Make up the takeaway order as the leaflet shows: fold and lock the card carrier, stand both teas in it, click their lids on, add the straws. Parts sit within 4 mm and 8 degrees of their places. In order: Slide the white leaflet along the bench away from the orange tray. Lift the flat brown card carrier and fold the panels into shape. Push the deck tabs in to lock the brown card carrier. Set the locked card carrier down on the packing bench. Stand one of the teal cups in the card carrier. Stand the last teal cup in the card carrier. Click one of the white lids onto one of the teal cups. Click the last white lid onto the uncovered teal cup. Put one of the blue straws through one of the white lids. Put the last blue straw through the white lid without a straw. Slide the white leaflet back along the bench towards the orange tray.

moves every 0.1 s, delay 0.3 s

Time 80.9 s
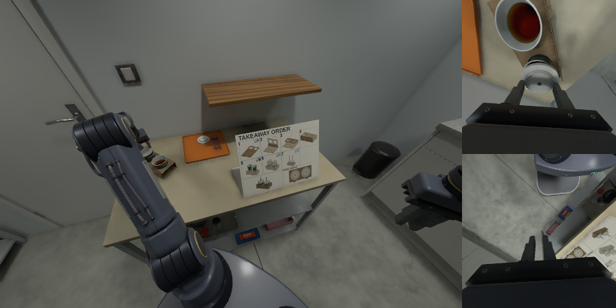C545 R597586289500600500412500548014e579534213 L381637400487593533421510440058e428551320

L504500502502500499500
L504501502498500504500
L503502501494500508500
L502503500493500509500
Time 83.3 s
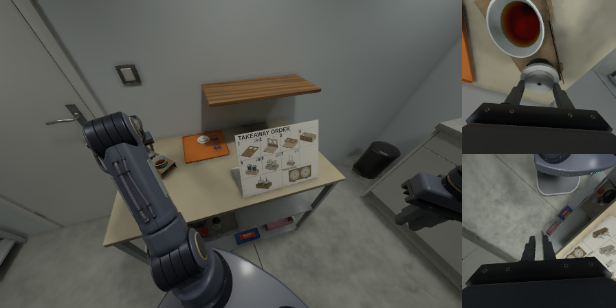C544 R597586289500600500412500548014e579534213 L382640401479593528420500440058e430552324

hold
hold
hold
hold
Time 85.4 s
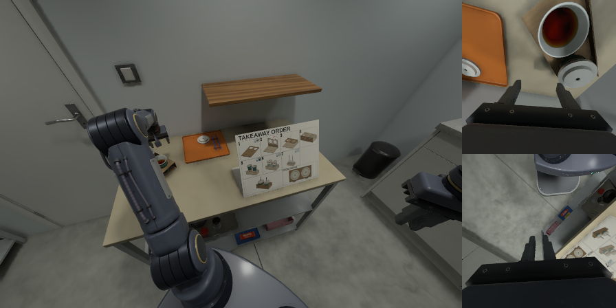C545 R597586289500600500412500548014e579534213 L407637416487591539407501464073e436551325

L545506529505515500500
L545506529505515501500
L545505529504515501500
L543505527504514501500
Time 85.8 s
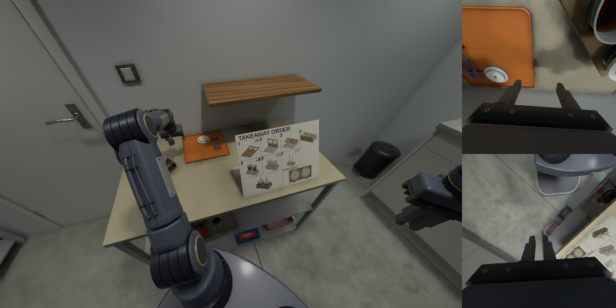C545 R597586289500600500412500548014e579534213 L425640429495589546401502485073e438555331

L541505526504514501500
L533504521504512501500
L524503515503508500500
L513501507502504500500
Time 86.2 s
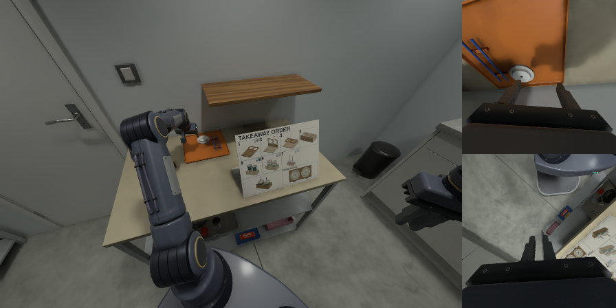C545 R597586289500600500412500548014e579534213 L441642440502586550400501503073e442561339

hold
L500498499
hold
hold
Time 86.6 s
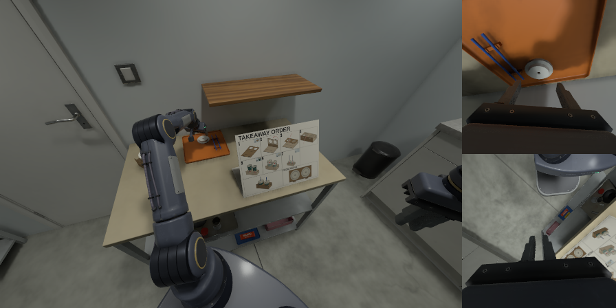C545 R597586289500600500412500548014e579534213 L449644445507585553401500514073e443564342

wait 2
L501509505
L502519510
L502528514
L502528515
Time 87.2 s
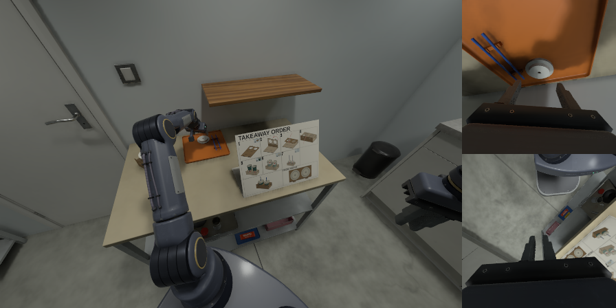C545 R597586289500600500412500548014e579534213 L449645446507585553401500513073e443565343

L502525514
L502517510
L501509505
hold
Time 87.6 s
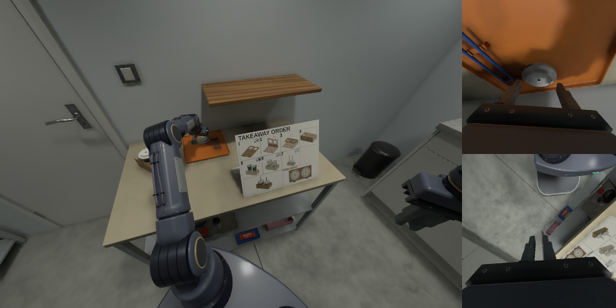C545 R597586289500600500412500548014e579534213 L450657453507585552401500514073e445576349

hold
L500501499500500500483
hold
hold
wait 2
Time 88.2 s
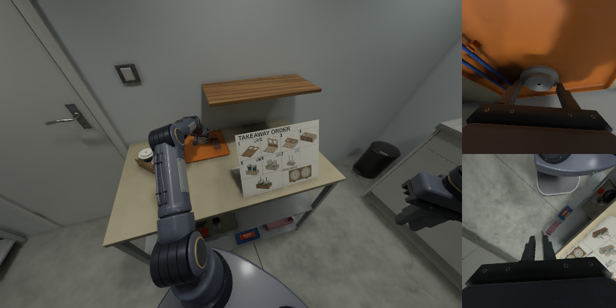C545 R597586289500600500412500548014e579534213 L450658454507585553401500514073e445578351

hold
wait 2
L497493494499499500500
L492484488499496500500
L483478477500492500500
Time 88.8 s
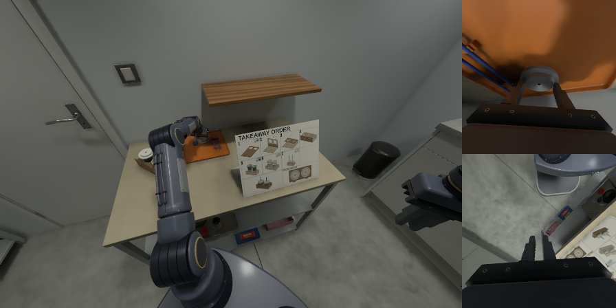C545 R597586289500600500412500548014e579534213 L450658454507584553401500514059e445578351

L475480466500489500500
L470481460500486500500
L469482459500485500500
L470483459500486500500
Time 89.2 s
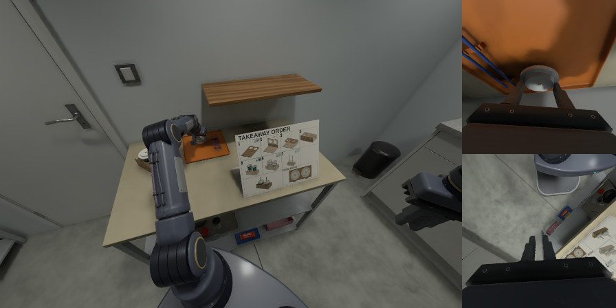C545 R597586289500600500412500548014e579534213 L442651443501585553400500501059e444568344

L469483458500486500500
L469483459500486500500
L470483459500485500500
L469483459500485500500e500478471
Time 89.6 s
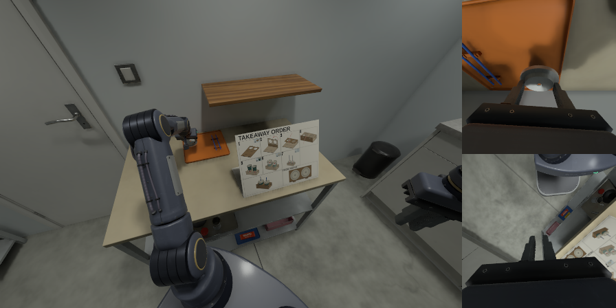C545 R597586289500600500412500548014e579534213 L431645429491584553401500483059e444553332

L469482459499486500500e499480470
L469482458499486500500e499482470
L470483459500486501500e500483470
L471484460500486501500
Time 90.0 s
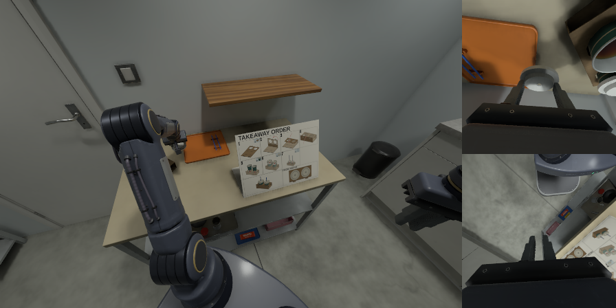C545 R597586289500600500412500548014e579534213 L419638412481584550407501463059e444544320

L472485463500487500500
L477487469500489500500
L483490477500492500500
L491494487
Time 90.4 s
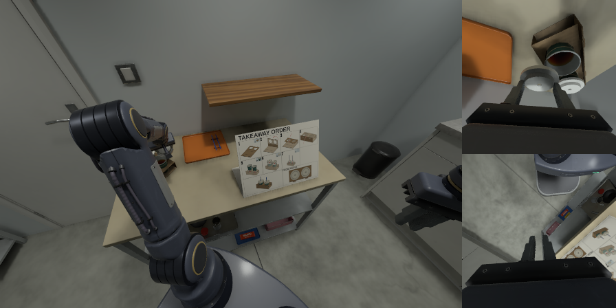C545 R597586289500600500412500548014e579534213 L407632396471584545416500446059e443538308

hold
L500499499499499500500
hold
L500499499500500500500
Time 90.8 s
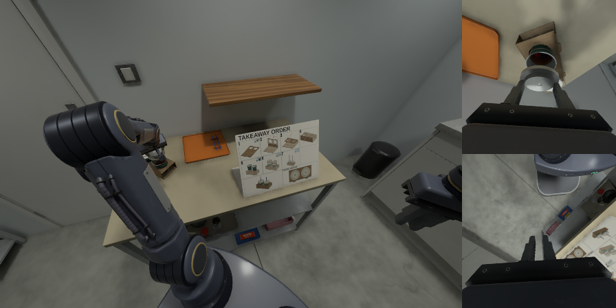C545 R597586289500600500412500548014e579534213 L403629390468584543420500440059e443536303

L500499499
hold
hold
L501506499498500503500
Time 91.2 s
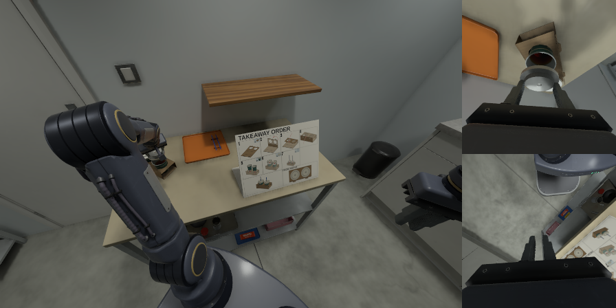C545 R597586289500600500412500548014e579534213 L403629390468585543420500440059e443536303

L502512499497500505500
L503515500496500506500
L502513499496500505500
L501510499
L500508499499500502500
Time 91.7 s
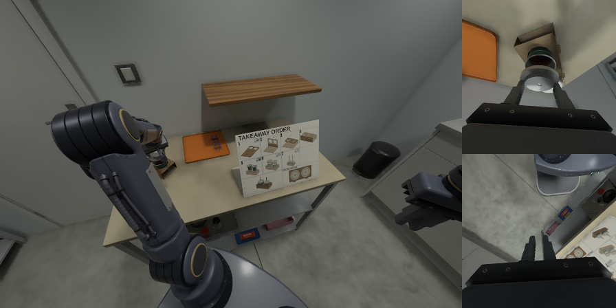C545 R597586289500600500412500548014e579534213 L403633390464584540420495440059e445537307

L500506499498500504500
L501504499496500506500
L499501498
L496500497
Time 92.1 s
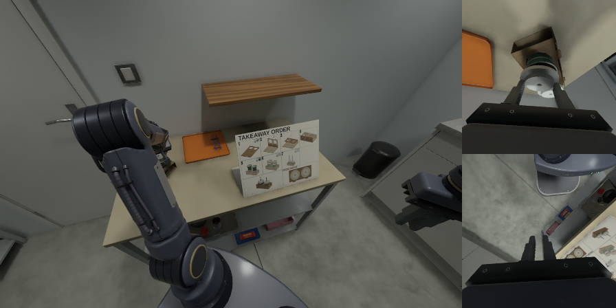C545 R597586289500600500412500548014e579534213 L404637390459584536421488440059e447538311

L496501496502500496500
L498503497505500492500
L498503497507500490500
L498503498507500491500
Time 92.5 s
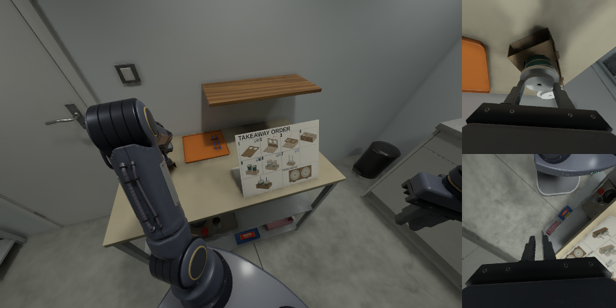C545 R597586289500600500412500548014e579534213 L403638389458584535421485440059e447539312

L499503499505500495500
L500502500502500498500
L502500500
L502500501
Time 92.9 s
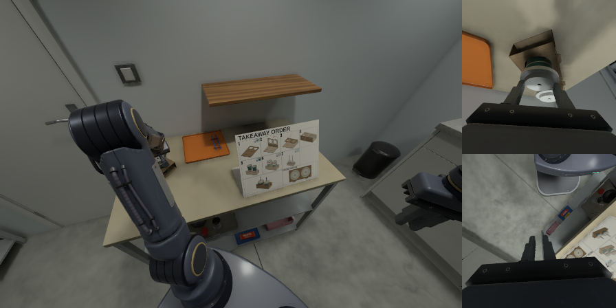C545 R597586289500600500412500548014e579534213 L402640389467584543420500440059e443538309

hold
hold
hold
L501503499
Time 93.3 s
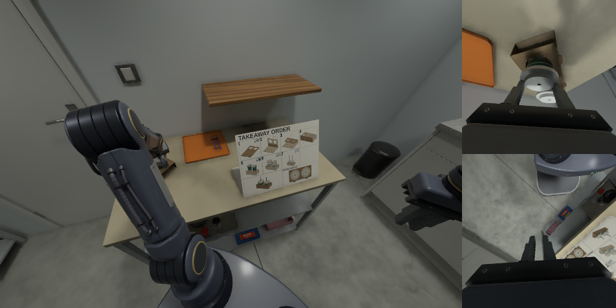C545 R597586289500600500412500548014e579534213 L403639389467584543420500439059e443538309

L500506499
L500508499
L500511499
L500513500
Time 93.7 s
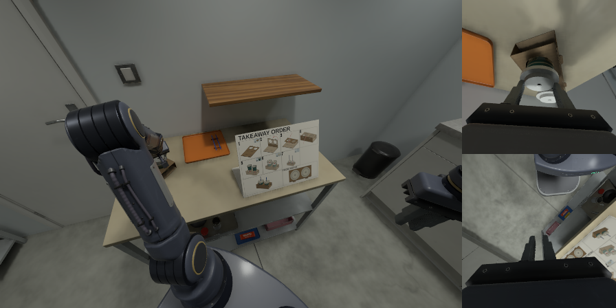C544 R597586289500600500412500548014e579534213 L403640390467584543420500440059e443538310

L500516500
hold
hold
L500512500
